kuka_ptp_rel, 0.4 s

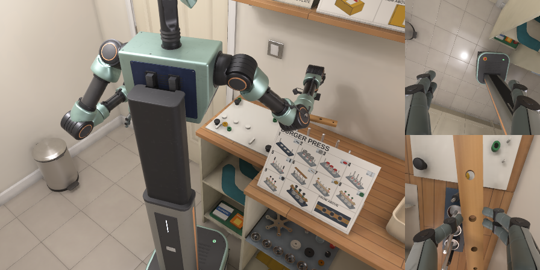R joints 17 38 80 37 -100 2, 488 -490 161, 0 0 -100, 99 -14 0, 32, tips 0 -25 145, 12 25 146, -12 24 146. L joints -40 26 138 20 -95 109, 216 282 126, 0 0 -100, 0 -100 0, 126, tips 0 75 145, 12 -74 147, -12 -74 147. Torso joints 931. Base. Camera -907 -440 1203, 71 25 -66, 31 -95 -3

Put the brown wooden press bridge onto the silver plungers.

R: PTP_REL {A1 0.74, A2 -0.60, A3 -0.92, A4 -0.77, A5 -0.09, A6 -0.49}
R: GRIP(17.6)
L: PTP_REL {A1 0.74, A2 -0.27, A3 -0.45, A4 0.10, A5 -0.50, A6 -0.31}
SET_base({forward -14.5, left 13.8, turn_left -10.42})
